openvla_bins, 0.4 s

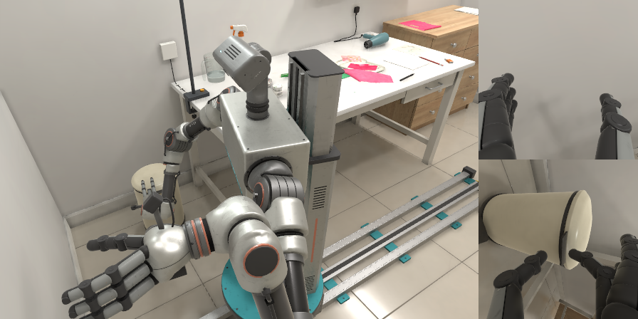R -442 195 1761, -20 -15 97, -25 -95 -19, 33, tips 0 -26 145, 23 93 137, 0 24 147, -23 94 136. L -217 165 503, -95 27 -17, -26 -32 91, 126, tips 0 76 145, 23 -74 147, 0 -74 147, -23 -74 147. Base. Camera 1535, -5 -81 -59

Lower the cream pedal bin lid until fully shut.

101 137 93 128 128 128 122 128 124 128 128 131 125 128 133 128 128 131 125 128 128 128 128 128 128 255 128 128 128 128 128 128 128 128 128 128 128 128 128 128 128
